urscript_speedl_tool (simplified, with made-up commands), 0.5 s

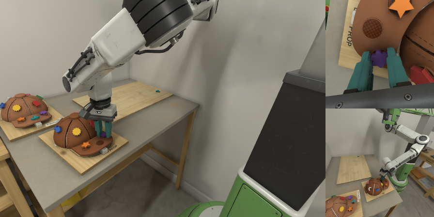R -196 400 513, 1 100 0, -100 1 8, 26. Base. Camera 1304, 4 47 88, 100 -8 0

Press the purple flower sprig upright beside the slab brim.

speedl(in_tool([-0.001, 0.000, 0.008, 0.00, 0.00, 0.00]), a=5)
rq_move(145)
set_base([0.000, 0.000, 0.000])
